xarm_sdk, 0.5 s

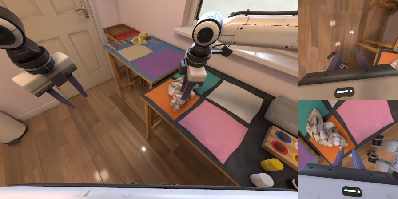R 475 -148 948, 7 -3 -100, -100 6 -7, 32. L 410 286 977, 13 0 -99, 86 -50 11, 50. Base. Camera 146 1 1303, 63 1 -77, 1 -100 0
right.set_servo_cartesian([474.6, -148.4, 947.6, -175.7, -1.6, -93.5])
right.set_gripper_position(215)
left.set_servo_cartesian([409.8, 285.5, 976.9, 173.5, -4.0, 60.3])
left.set_gripper_position(334)
base.move(0.0, 0.0, 0.0)

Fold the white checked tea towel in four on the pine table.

right.set_servo_cartesian([508.7, -132.7, 920.1, -177.0, -0.6, -113.4])
right.set_gripper_position(195)
left.set_servo_cartesian([409.9, 285.4, 977.0, 173.4, -4.0, 60.3])
base.move(-0.3, 0.0, 0.0)
